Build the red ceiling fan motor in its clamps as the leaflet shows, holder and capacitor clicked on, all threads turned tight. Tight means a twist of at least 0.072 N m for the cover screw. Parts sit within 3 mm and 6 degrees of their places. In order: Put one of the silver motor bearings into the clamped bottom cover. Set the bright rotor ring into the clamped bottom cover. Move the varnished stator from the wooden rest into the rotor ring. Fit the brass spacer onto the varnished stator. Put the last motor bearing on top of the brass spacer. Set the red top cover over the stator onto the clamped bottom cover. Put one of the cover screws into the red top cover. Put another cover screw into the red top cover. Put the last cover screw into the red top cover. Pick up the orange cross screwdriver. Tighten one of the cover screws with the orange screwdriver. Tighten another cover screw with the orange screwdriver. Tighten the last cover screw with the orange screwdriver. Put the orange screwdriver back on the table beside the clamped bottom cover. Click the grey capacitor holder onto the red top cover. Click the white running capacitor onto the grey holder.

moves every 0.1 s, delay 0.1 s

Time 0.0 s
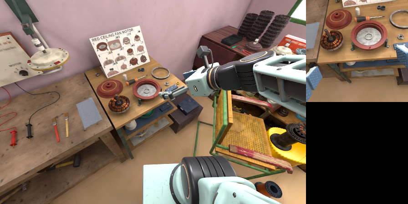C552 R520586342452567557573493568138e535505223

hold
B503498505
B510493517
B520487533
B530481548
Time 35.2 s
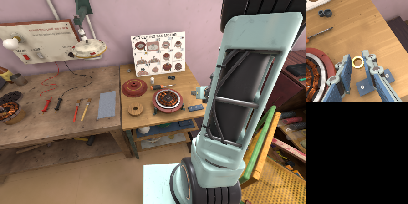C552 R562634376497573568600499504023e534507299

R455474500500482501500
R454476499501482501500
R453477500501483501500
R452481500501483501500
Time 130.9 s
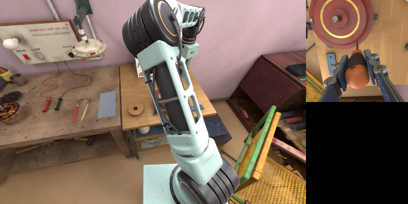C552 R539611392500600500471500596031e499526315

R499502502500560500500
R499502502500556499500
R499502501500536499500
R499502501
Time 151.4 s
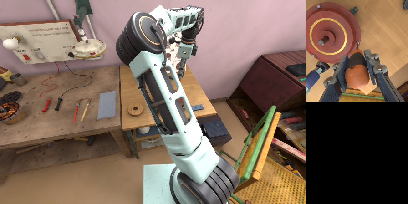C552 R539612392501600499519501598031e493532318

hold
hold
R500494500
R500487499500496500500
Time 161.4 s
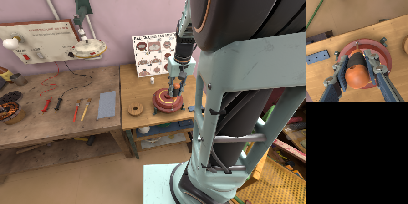C552 R527611355500600500401500484031e517501277

R498503500500561500500e482504502
R498503500500560500500
R498503501500560500500
R499503501500561500500e472509505
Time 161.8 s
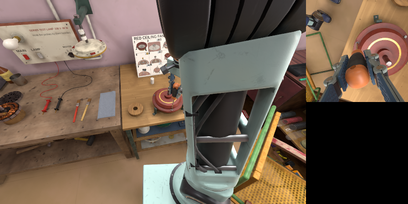C552 R526611355500600500433500574031e511502278

R499503501500560500500
R499503501500561499500
R499502501500560499500e462518507
R499502501500548499500
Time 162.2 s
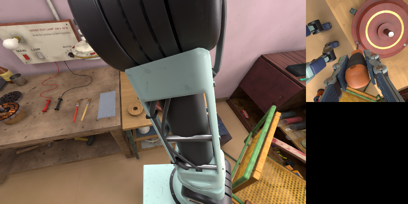C552 R526611355499600500515500599031e499507280

R499502500500524499500
R500502500
hold
hold
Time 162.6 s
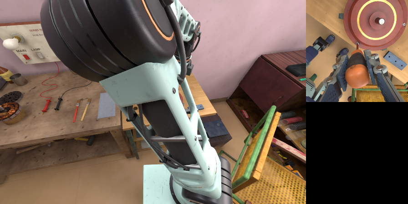C552 R526611356500600500545500589031e490511281

R500498500
R500494500500497500500
R500494499500476500500
R500498498500453500500
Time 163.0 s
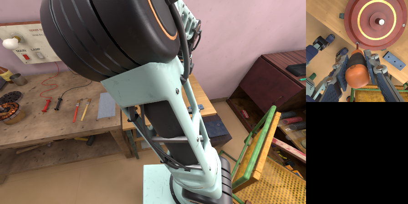C552 R526610355500600500540500592031e491510280

R500500499500443500500
R501500499500442501500
R501500499500441501500
R501499499500441501500e525493497
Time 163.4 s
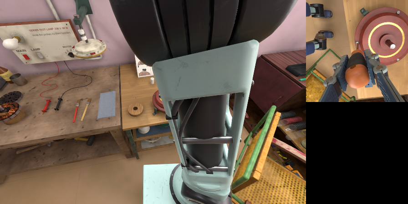C552 R526610355500600500457500590031e505504277

R501499499500441500500
R500500500500441500500
R501500500500441501500
R501500500500441501500
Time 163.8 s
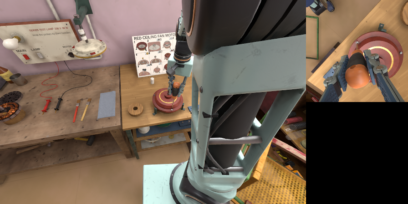C552 R526609355500600500403500525031e515501276

R501500500500441500500
R501500500500441500500
R501499501500441500500e503500501
R501499501500441501500
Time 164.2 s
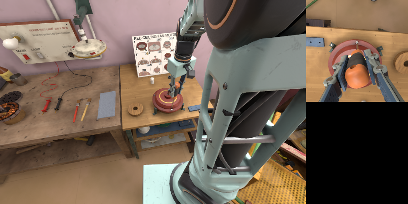C552 R527609355500600500419500441031e520500276

R500500501500440501500
R501500501500441500500
R500500501500441500500
R500500501500440501500
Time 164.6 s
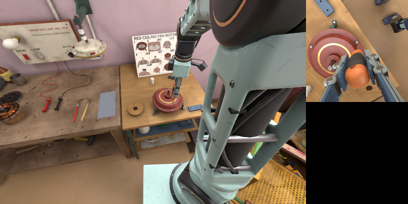C552 R527609355500600500495500400031e522500276

R500500501500441501500
R500499501500440501500
R499499501500440501500
R499501501500445500500
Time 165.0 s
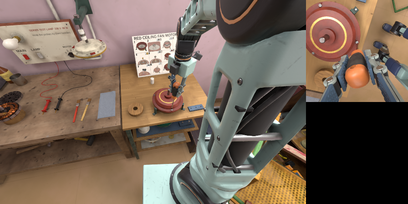C552 R527609356500600500574500433031e523500277

R499504500501465500500e497500501
R500507499500492500500e495501502
R500506499500523500500e496501502
R501503499500547500500
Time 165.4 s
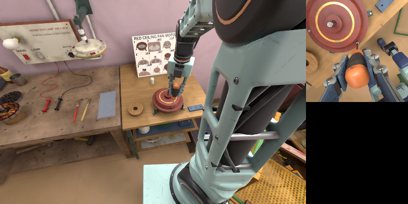C552 R527611356500600500593500463031e523500278

R500503499500557500500
R500503499499559500500
R500503499500560500500
R500503498500560500500
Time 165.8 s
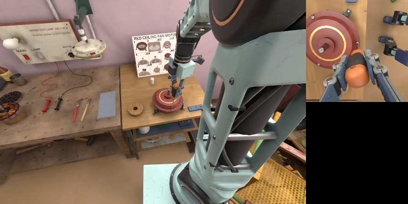C552 R527611356500600500536500407031e522500278

R499503498500561500500e492501500
R499503499500561500500
R498503499500561500500
R499503499500560500500
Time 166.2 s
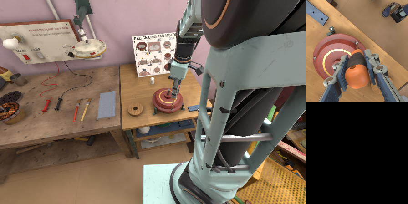C552 R527611355501600500450501414031e520501277

R499503499500560500500e489502501
R499503500500560500500
R498503500500561500500
R498503500500560500500e484504501
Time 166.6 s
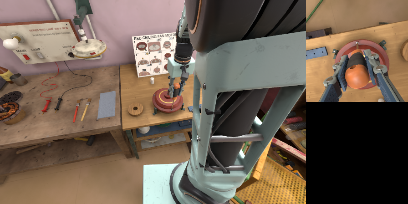C552 R527611355500600500401500484031e516501277

R498503500500560500500
R498503500500560499500
R498503501500560499500e473508503
R499502501500560500500
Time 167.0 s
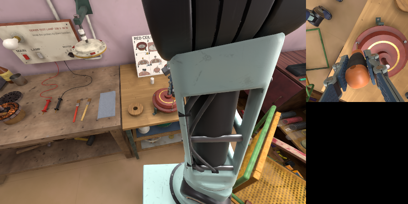C552 R526611355500600500425500567031e509503278

R499502501500560500500e465514506
R499502501500561499500
R499502501500561499500
R499501501500557499500
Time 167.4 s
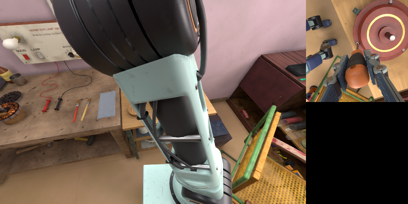C552 R526611355499600500505500600031e495508280

R500498501500535499500
R499494500499509499500
R500494499500478500500
R500498499500454501500
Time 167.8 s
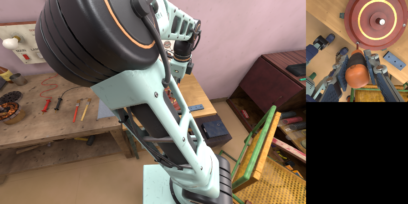C552 R526610355500600500539500592031e487513282

R501500499500443501500
R501500500500441500500e534483493
R500499499500442500500
R500499498500441501500
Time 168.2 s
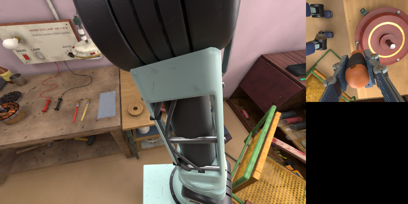C552 R526610355500600500468500595031e500506278

R501500499500441501500e528491496
R502500500500441501500
R501500500500441501500
R501499500500441501500
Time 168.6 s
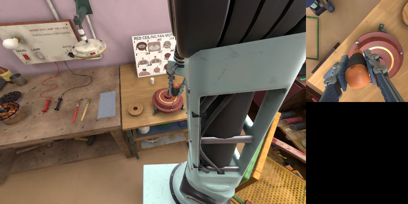C552 R527610355500600500403500524031e513502277

R501499500500442500500e510498499
R501500500500441500500
R500500500500441501500
R501500501500442501500
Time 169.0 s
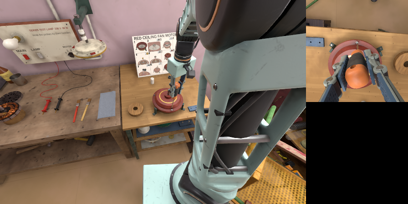C552 R527610355500600500420500441031e518501276

R501500501500441501500
R500500501500441501500
R500499501501440500500
R500499502501440500500e501500500
